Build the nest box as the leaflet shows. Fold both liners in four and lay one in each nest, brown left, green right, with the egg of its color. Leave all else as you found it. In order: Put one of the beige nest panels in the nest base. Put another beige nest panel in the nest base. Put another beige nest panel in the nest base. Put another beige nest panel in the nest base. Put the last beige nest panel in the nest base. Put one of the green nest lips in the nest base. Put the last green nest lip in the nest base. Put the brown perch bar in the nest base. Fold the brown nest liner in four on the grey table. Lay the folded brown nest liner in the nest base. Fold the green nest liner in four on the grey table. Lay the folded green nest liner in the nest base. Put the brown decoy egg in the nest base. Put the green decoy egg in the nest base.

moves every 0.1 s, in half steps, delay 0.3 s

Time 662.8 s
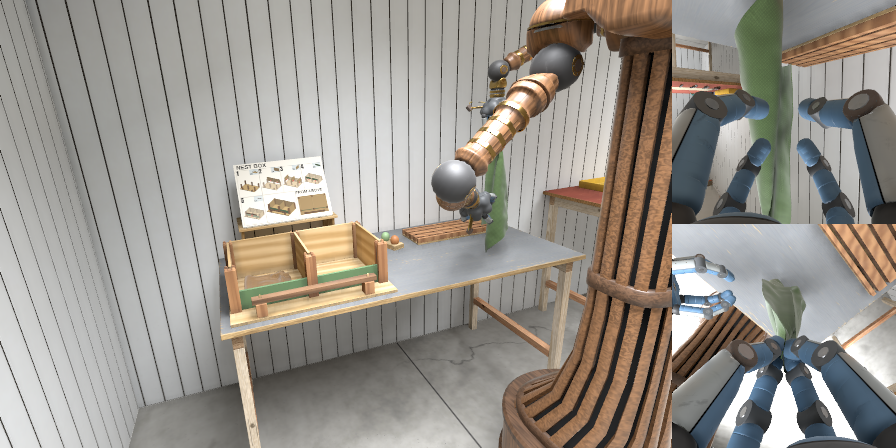C517 R666547657500600500596500529002t500489681i508502679m501511684r490497684e761433662 L644614628550542576425564514051t500535679i535500679m500465679r465500679e571551483

hold
hold
hold
hold
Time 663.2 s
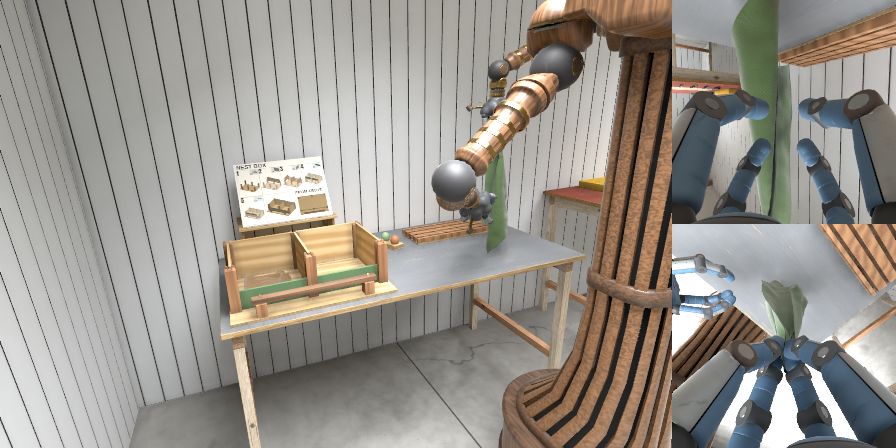C517 R666547657500600500596500529002t500489681i508502679m501511684r490497684e761433662 L644613628550542576425564514051t500535679i535500679m500465679r465500679e571551483

hold
hold
hold
hold
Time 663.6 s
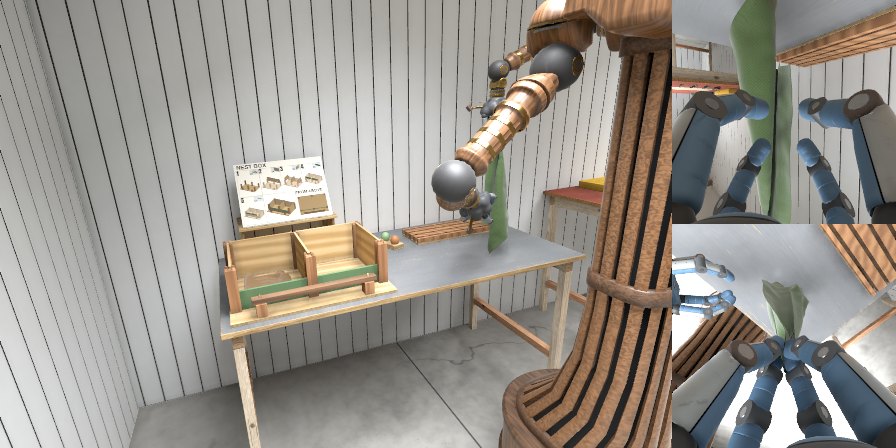C517 R666547657500600500596500529002t500489681i508502679m501511684r490497684e761433662 L644613628550542576425564514051t500535679i535500679m500465679r465500679e571551483

hold
hold
hold
hold
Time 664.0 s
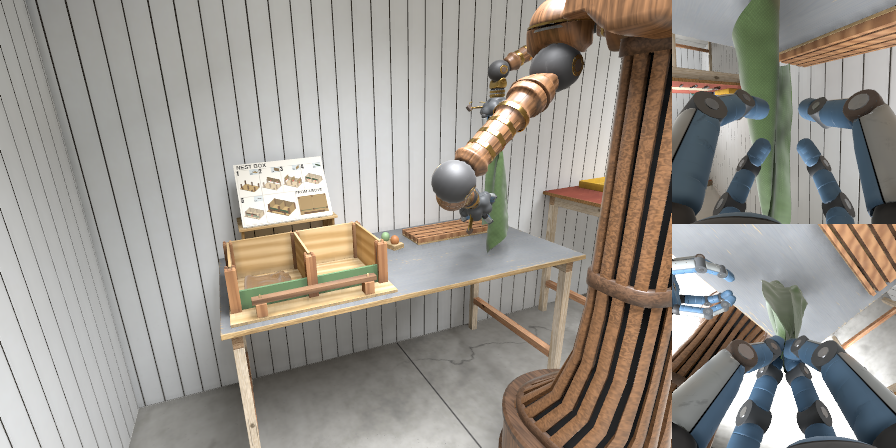C517 R666547657500600500596500529002t500489681i508502679m501511684r490497684e761433662 L644613628550542576425564514051t500535679i535500679m500465679r465500679e571551483

hold
hold
hold
hold
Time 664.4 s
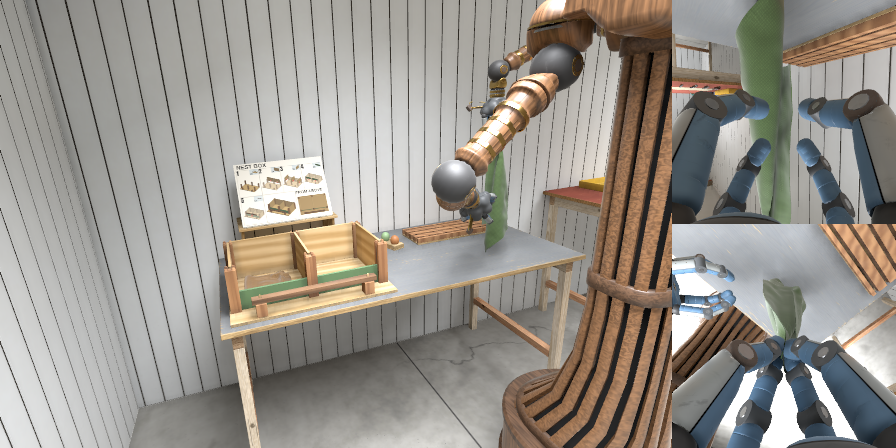C517 R666547657500600500596500529002t500489681i508502679m501511684r490497684e761433662 L644613628550542576425564514051t500535679i535500679m500465679r465500679e571551483

hold
hold
hold
hold
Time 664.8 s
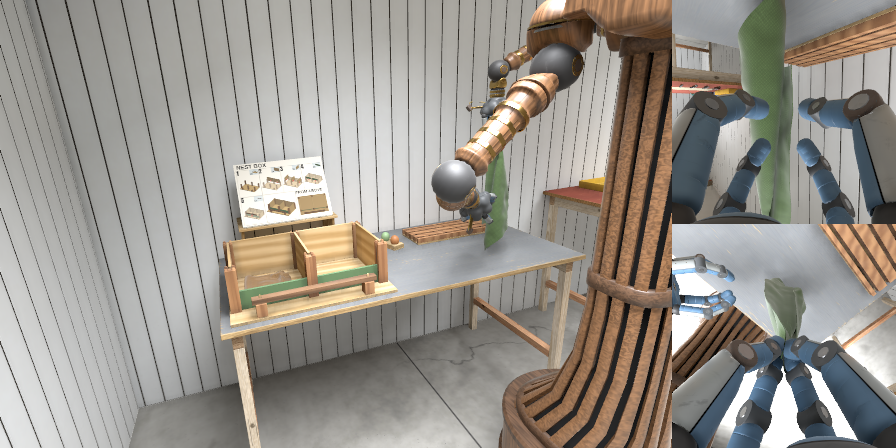C517 R666547657500600500596500529002t500489681i508502679m501511684r490497684e761433662 L644613628550542576425564514051t500535679i535500679m500465679r465500679e571551483

hold
hold
hold
hold
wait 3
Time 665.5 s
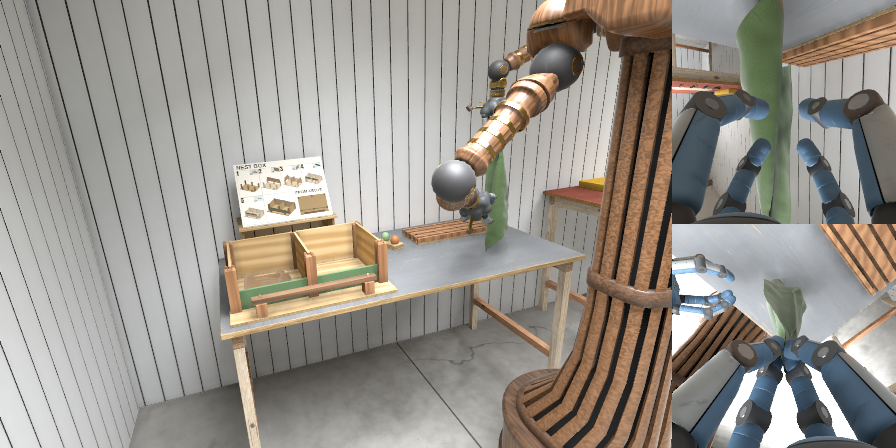C517 R666547657500600500596500529002t500489681i508502679m501511684r490497684e761433662 L644613628550542576425564514051t500535679i535500679m500465679r465500679e571551483

hold
hold
hold
hold
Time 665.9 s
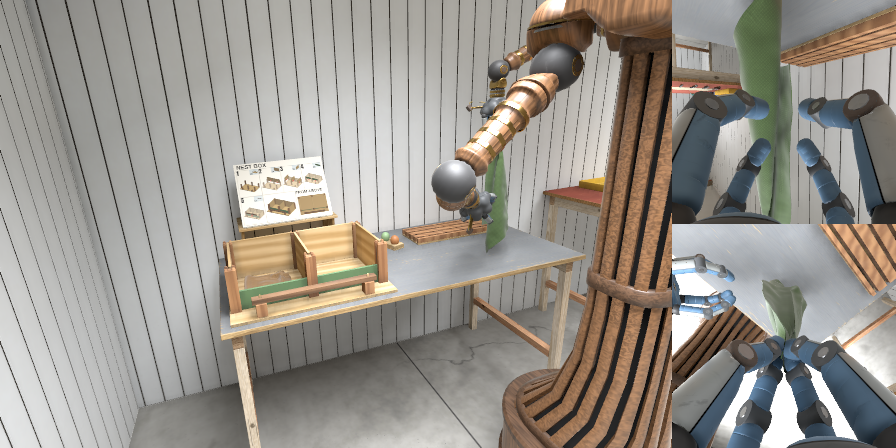C517 R666547657500600500596500529002t500489681i508502679m501511684r490497684e761433662 L644613628550542576425564514051t500535679i535500679m500465679r465500679e571551483

hold
hold
hold
hold
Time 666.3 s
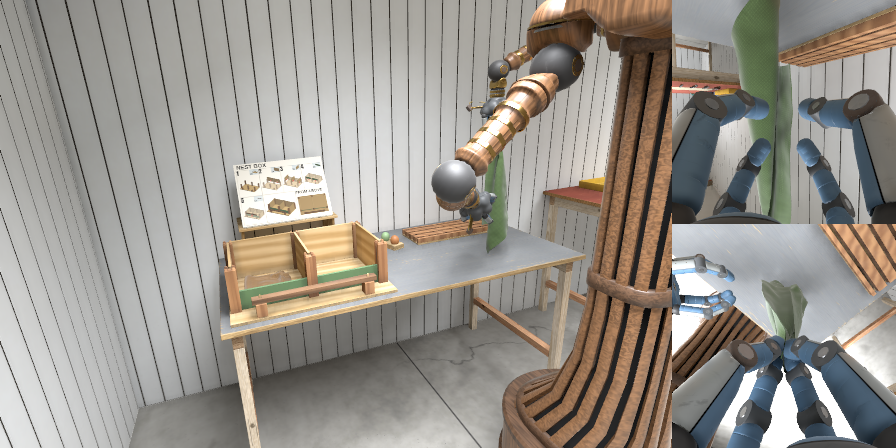C517 R666547657500600500596500529002t500489681i508502679m501511684r490497684e761433662 L644613628550542576425564514051t500535679i535500679m500465679r465500679e571551483

hold
hold
hold
hold
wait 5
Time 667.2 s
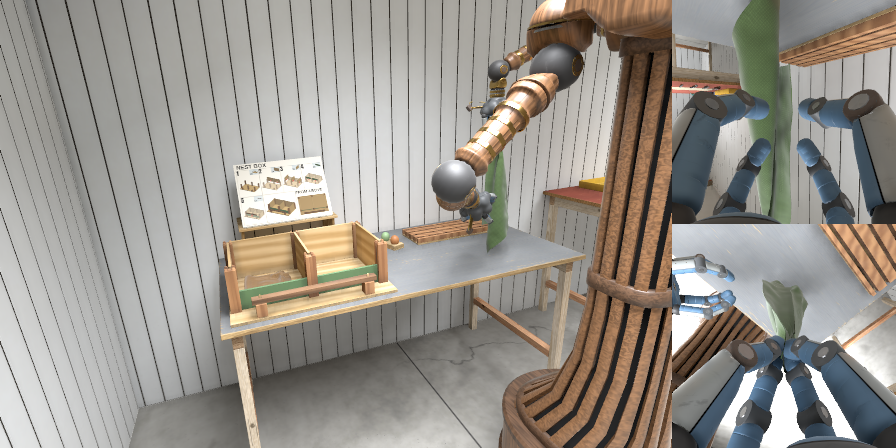C517 R666547657500600500596500529002t500489681i508502679m501511684r490497684e761433662 L644613628550542576425564514051t500535679i535500679m500465679r465500679e571551483

hold
hold
hold
hold
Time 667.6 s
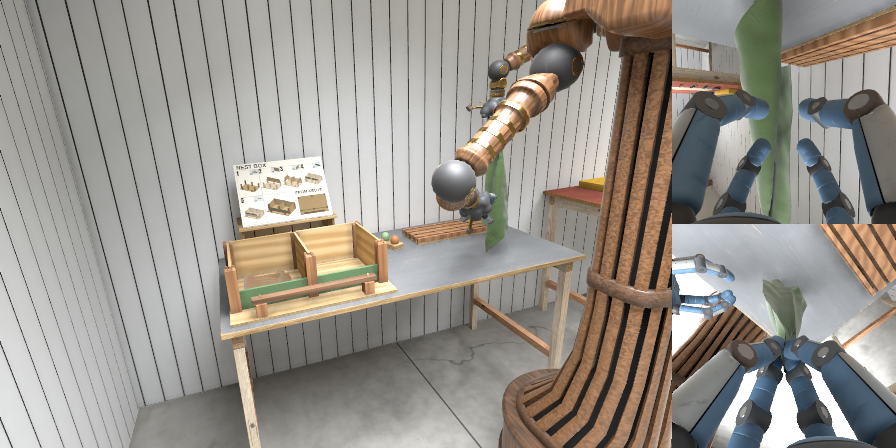C517 R666547657500600500596500529002t500489681i508502679m501511684r490497684e761433662 L644613628550542576425564514051t500535679i535500679m500465679r465500679e571551483

hold
hold
hold
hold
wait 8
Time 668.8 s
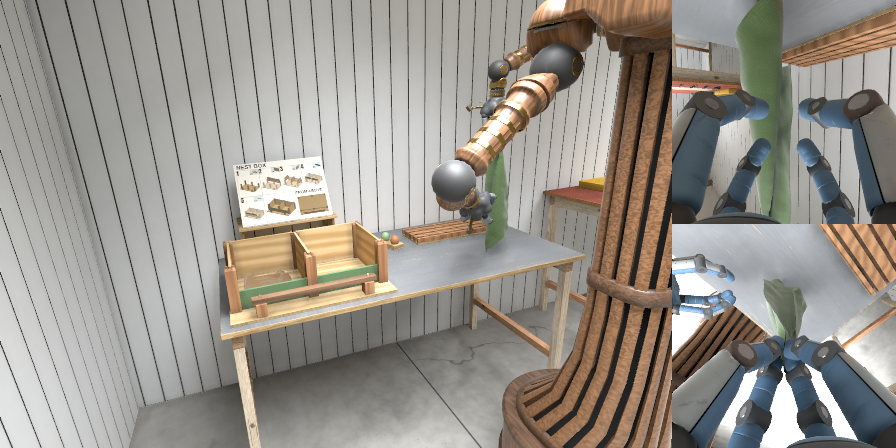C517 R666547657500600500596500529002t500489681i508502679m501511684r490497684e761433662 L644613628550542576425564514051t500535679i535500679m500465679r465500679e571551483

hold
hold
hold
hold
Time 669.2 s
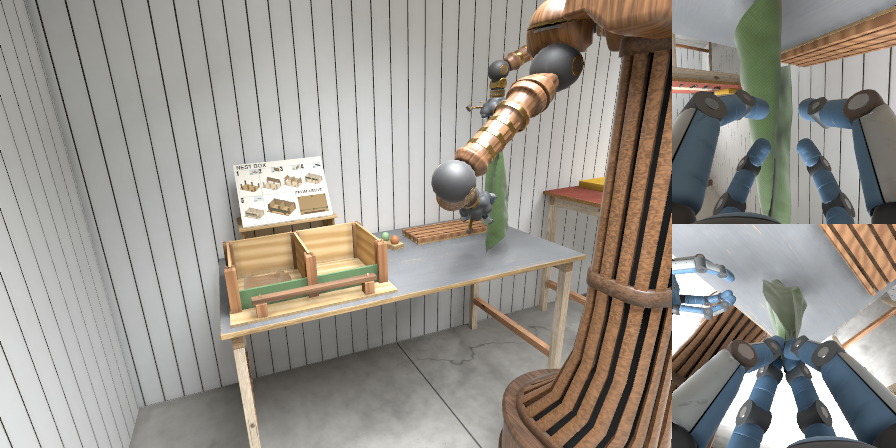C517 R666547657500600500596500529002t500489681i508502679m501511684r490497684e761433662 L644613628550542576425564514051t500535679i535500679m500465679r465500679e571551483

hold
hold
hold
L504500500e494498511
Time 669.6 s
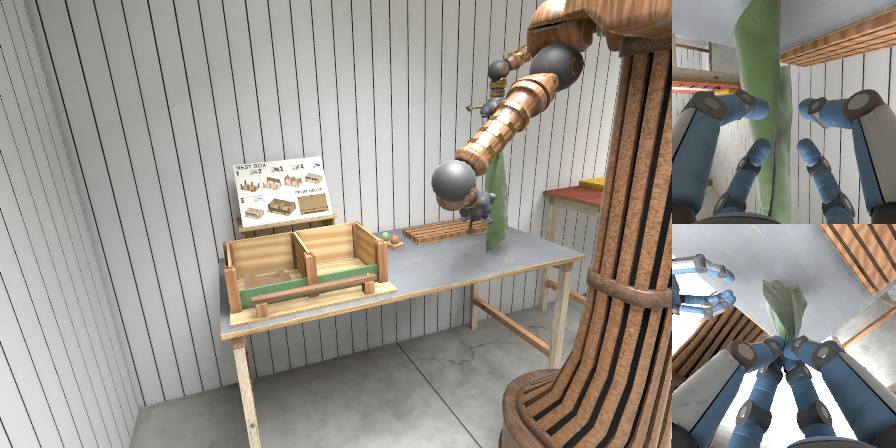C517 R666547657500600500596500529002t500489681i508502679m501511684r490497684e761433662 L644613628550542576425564514051t500535679i535500679m500465679r465500679e571551483

L503502503e490496517
L504510509e490502524
L505516517e493508529
L508520523e498516536
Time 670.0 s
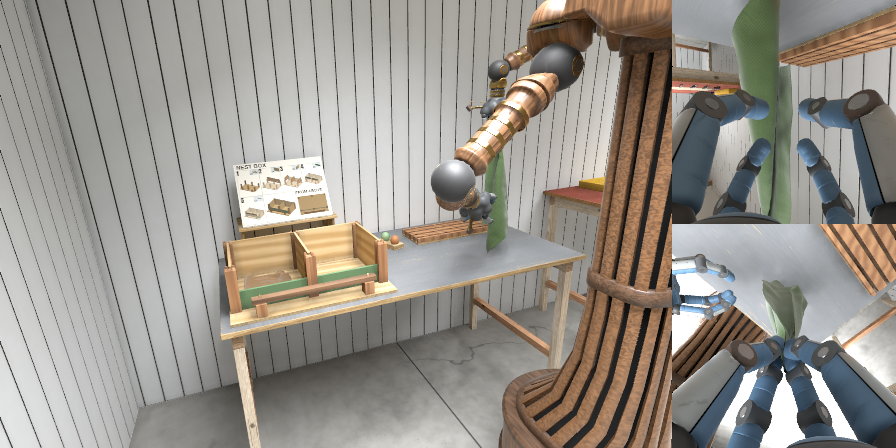C517 R666547657500600500596500529002t500489681i508502679m501511684r490497684e761433662 L644614629550542576425564514051t500535679i535500679m500465679r465500679e570551484

L507524527e500520537
L508528529e505524537
L508526529e505522537
L509522527e507522532
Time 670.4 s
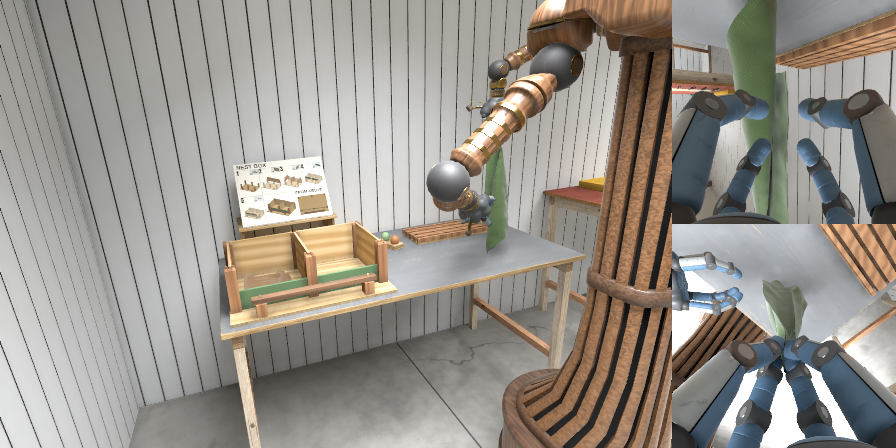C517 R666547657500600500596500529002t500489681i508502679m501511684r490497684e761433662 L645618633550542576425564514051t500535679i535500679m500465679r465500679e569552489

L509518522e511522526
L512514519e513522521
L511510517e513522516
L511508515e513520514
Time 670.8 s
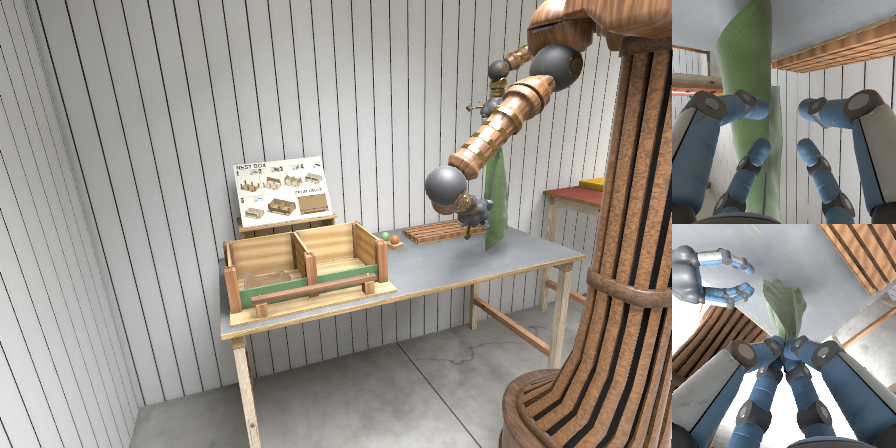C517 R666547657500600500596500529002t500489681i508502679m501511684r490497684e761433662 L646624639550542576425564514051t500535679i535500679m500465679r465500679e570556497

L513506514e513518516
L513508516e513518516
L513508516e513518516
L514506513e513518516
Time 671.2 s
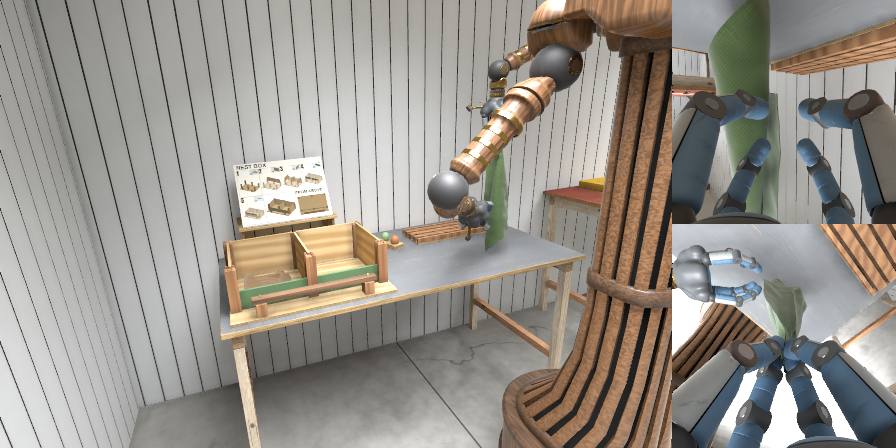C517 R666547657500600500596500529002t500489681i508502679m501511684r490497684e761433662 L648626644550542576425564514051t500535679i535500679m500465679r465500679e573561501

L513506514e513516516
L513508514e511516517
L513508514e511516517
L512506512e511514515
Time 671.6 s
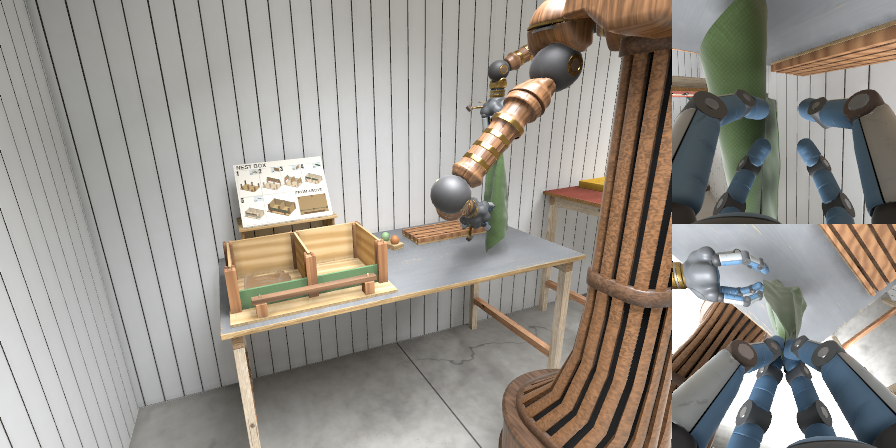C517 R666547657500600500596500529002t500489681i508502679m501511684r490497684e761433662 L651628647550542576425564514051t500535679i535500679m500465679r465500679e575564503

L510504509e508510514
L507502506e505506511
Le503504507
hold
